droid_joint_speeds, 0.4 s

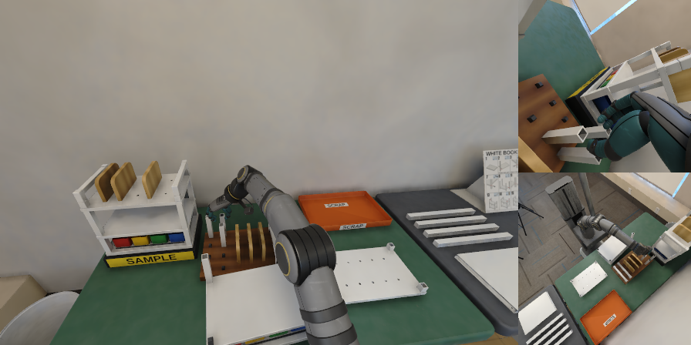R joints -10 46 5 56 35 61 -96, 605 217 910, 26 1 -97, -1 100 0, 27, tips 12 19 104, 18 59 105, 4 60 106. Torso joints 444. Base. Camera 29 148 1440, 85 -10 -52, -12 -99 0

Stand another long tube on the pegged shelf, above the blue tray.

[0.03, 0.07, 0.05, 0.14, 0.03, -0.17, -0.14, 0.66, 0.000, 0.000, 0.000, 0.000, 0.000, 0.000, 0.000, 0.000, 0.000, 0.000, 0.000, 0.000, 0.000]
